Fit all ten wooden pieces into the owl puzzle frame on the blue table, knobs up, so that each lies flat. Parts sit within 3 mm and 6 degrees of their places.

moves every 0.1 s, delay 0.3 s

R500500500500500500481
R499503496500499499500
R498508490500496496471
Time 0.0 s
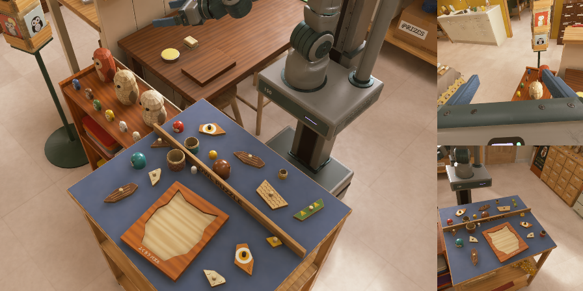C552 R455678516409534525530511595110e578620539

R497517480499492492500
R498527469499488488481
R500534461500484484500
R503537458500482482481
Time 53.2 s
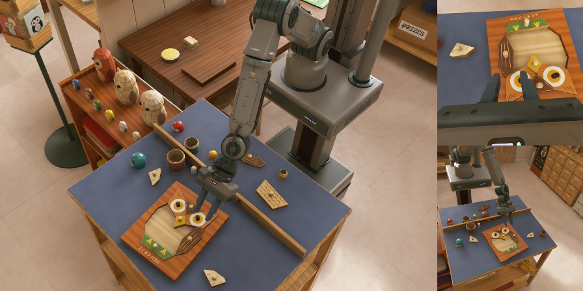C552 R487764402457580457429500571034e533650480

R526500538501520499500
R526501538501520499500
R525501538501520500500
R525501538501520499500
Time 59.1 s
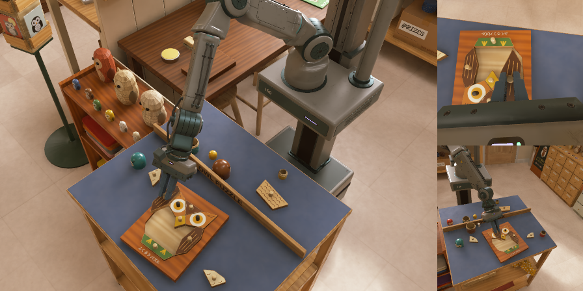C552 R454759407473582450412500547011e495670508

R501511500
hold
hold
hold
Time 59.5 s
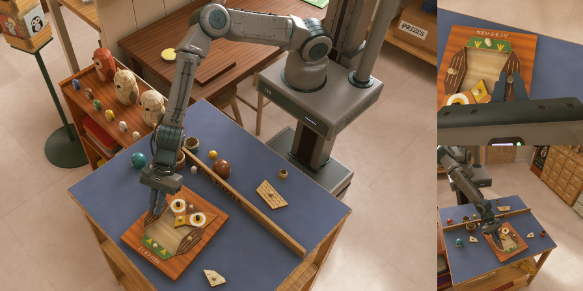C552 R450771403478582447408500539011e490680506

R500502500
R500504500500501500500
R500507500
R500508500
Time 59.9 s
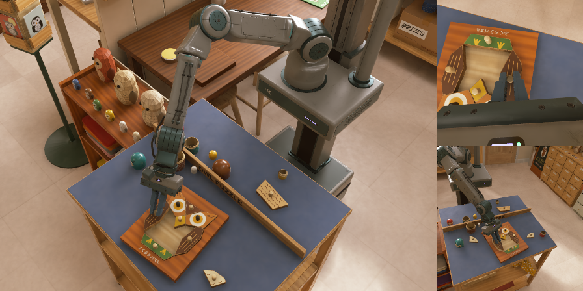C552 R450771403478582447408500539011e490680506

hold
hold
hold
hold
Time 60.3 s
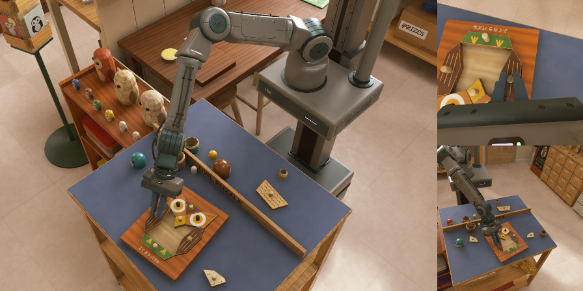C552 R450774403478582448408500540011e490681505

R500503501
R500505502
R500505501
R500502500500500500510
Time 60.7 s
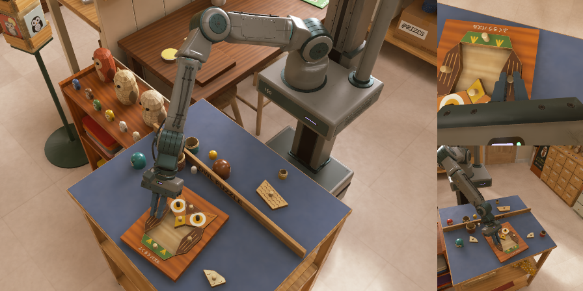C552 R450775404477582448408500540011e490681505

R500501500500500500508
hold
R500500500
hold
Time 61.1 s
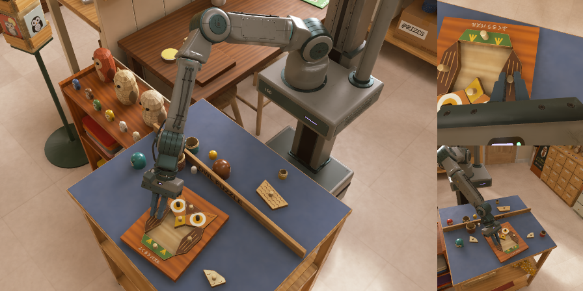C552 R450776404477582448408500539019e490681505

hold
R500491500
R501482499
R506476495499499500500
R514476488499498500515
R525482478500497500500
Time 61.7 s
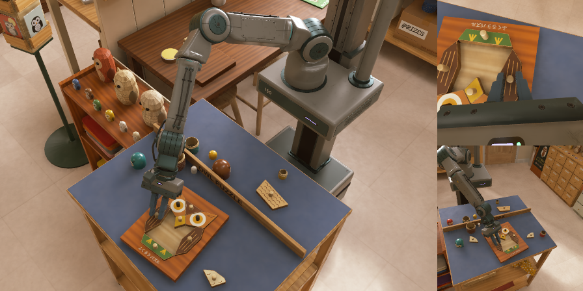C552 R450773404477582447408500540019e490680506

R535489470499496500500
R539495466499495500500
R539496466499495501500
R539498466499495501500
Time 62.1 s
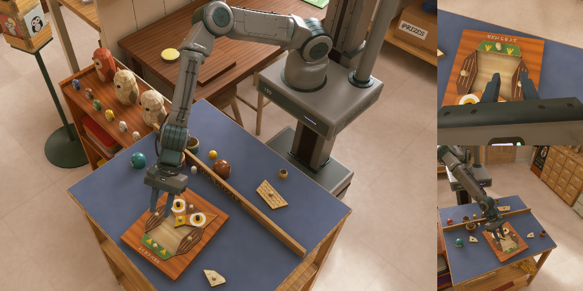C552 R458765397479582446407500536034e494675501

R539500466498495500500
R538501467498495500500
R538502468499495500500
R538505468499495500500
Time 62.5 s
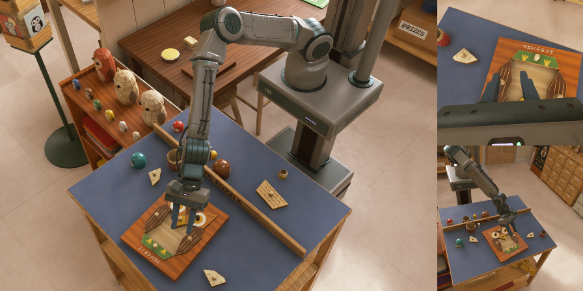C552 R474764382483580443404500529034e501674490

R533508471499496501500
R522512481499497501500
R510512491
R502509498
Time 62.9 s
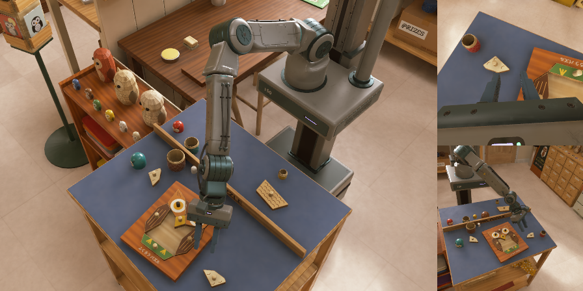C552 R490765369487579441403501522034e507677479

hold
hold
hold
hold
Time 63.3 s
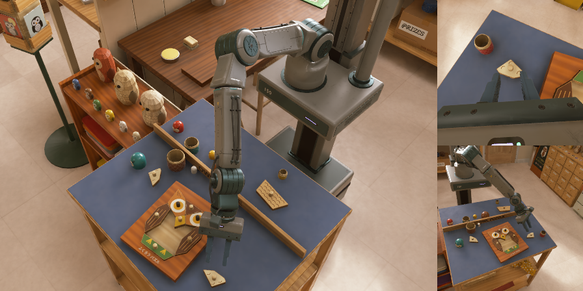C552 R495770365487579440402500521034e509679476

R499504495
R498509489
R496515484
R496517483
R498515488
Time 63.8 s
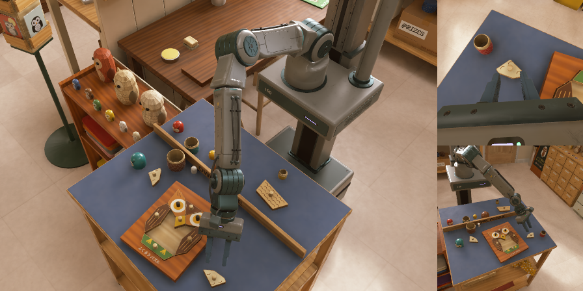C552 R494770364487579440402500521034e508682475

R499511494
R499506498
hold
hold
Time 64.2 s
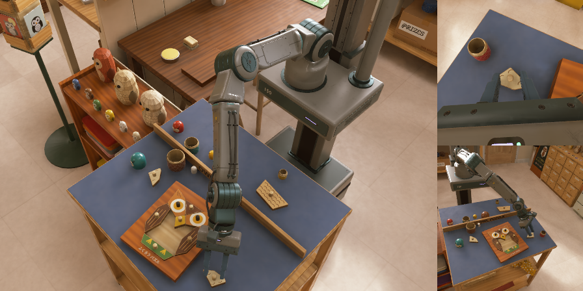C552 R493777358487579440402500521034e508690470

R501499501500500500466
hold
R500500500
hold
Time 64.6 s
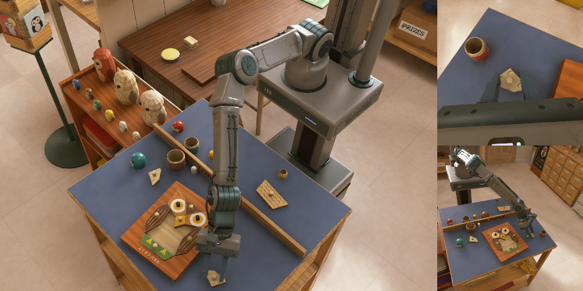C552 R493778357487579440402500521031e509690470

hold
hold
R500488500
R498476502500502500500
R491466511500507500500
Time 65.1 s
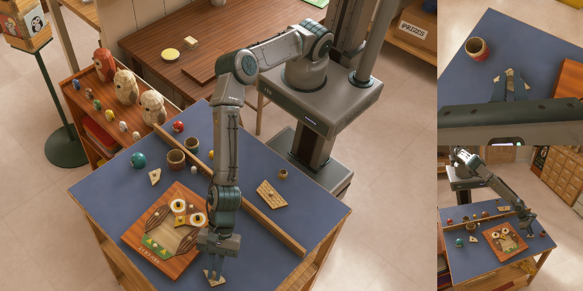C552 R493778357487579440402500521011e509690470

R484466520500512500500e504465514
R479474526500516500500e509464512
R476486530501519500500
R475493530501520500500
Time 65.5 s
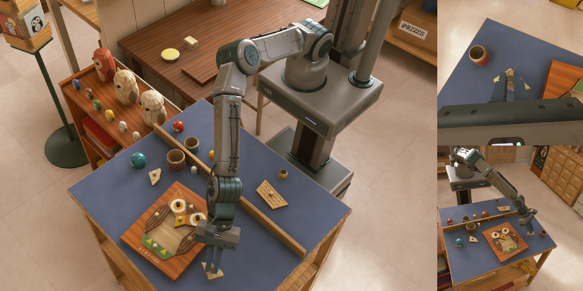C552 R490766361482579441404500530011e510680474

R475495530500520500500
R475497531500520500500
R475498531500520500500
R475500531501520500500
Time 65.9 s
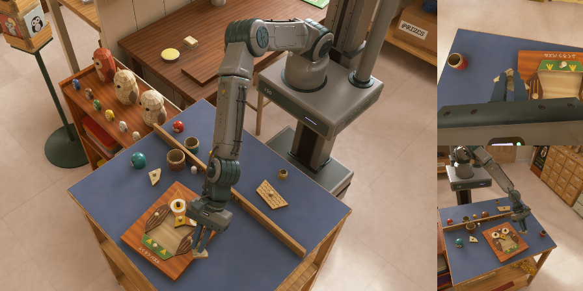C552 R479761374466579448417500555011e516667476

R476501531501520500500
R476504531500520500500
R476506530500520500500
R478513529501519500500
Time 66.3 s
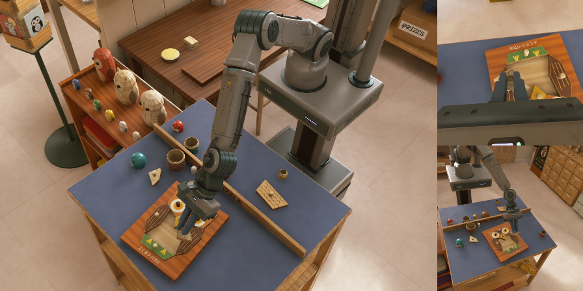C552 R469761387453579461436500577011e521662476

R481520526501517500500
R488521516500510500500
R495518506e497510494
R499511502e497506497
